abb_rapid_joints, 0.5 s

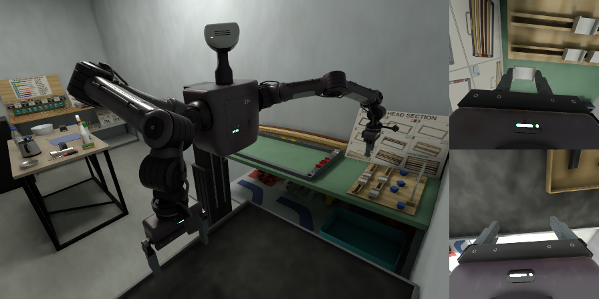R joints -3 123 -7 107 -69 29 111, 387 -475 1042, 0 0 -100, 0 -100 0, 110. L joints 101 26 121 59 64 26 3, 452 621 893, 0 0 -100, 2 -100 0, 46. Torso joints 733. Base. Camera 732 -625 1441, -69 60 -40, 68 72 -9
T_ROB_R: MoveAbsJ [-2.6,123.5,-7.4,107.2,-69.4,28.8,111.1], vmax, fine, tool0;
T_ROB_R: g_MoveTo 110.0;
T_ROB_L: MoveAbsJ [101.4,25.6,120.6,58.9,63.7,26.2,3.0], vmax, fine, tool0;
T_ROB_L: g_MoveTo 46.1;
Set_torso [732.9];
Set_base [0.0,0.0,0.0];

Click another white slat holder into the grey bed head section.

T_ROB_R: MoveAbsJ [-2.7,123.5,-7.3,107.1,-69.3,28.8,111.1], vmax, fine, tool0;
T_ROB_L: MoveAbsJ [102.9,16.3,111.0,90.8,65.7,12.2,-16.9], vmax, fine, tool0;
T_ROB_L: g_MoveTo 36.4;
